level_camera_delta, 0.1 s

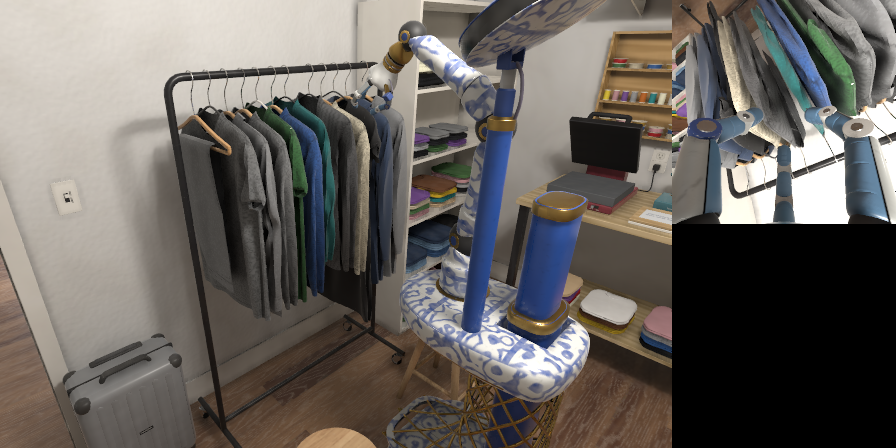R 85 178 1313, -46 74 49, -79 -59 16, 55, tips 0 -35 146, 31 18 147, -31 18 147. Camera 1633, 0 41 91, 100 1 0

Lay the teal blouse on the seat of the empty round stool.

R496500504496506504501t500499500i501501500m499500500
